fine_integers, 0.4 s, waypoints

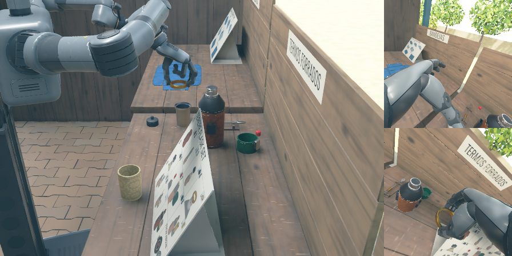R 499 -153 312, 0 0 -100, 91 -42 1, 50, tips 17 12 124, 26 78 125, 6 79 124, -14 43 57. L 509 222 367, 60 -56 -57, -74 -66 -12, 96, tips 17 33 109, 31 -125 111, 6 -127 112, -20 -126 109. Base. Camera 176 -1299 750, 27 85 -46, 95 -31 -1
49942,-15324,31179,26389,16951,28,5045,1653,1152,12361,2639,7815,12469,560,7879,12441,-1356,4297,5674,50943,22183,36706,23078,-11236,12734,9600,1672,3336,10924,3121,-12475,11070,560,-12679,11152,-1995,-12579,10871,0,0,0

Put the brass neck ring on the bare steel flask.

55441,-11693,30616,23608,20677,-22,3546,1941,4557,11564,2539,6114,12169,560,6146,11946,-1348,4306,5677,51116,16809,32524,19705,-13238,11877,9600,1680,2649,11526,3086,-11689,11636,560,-12010,11614,-1872,-11765,11463,2,0,4
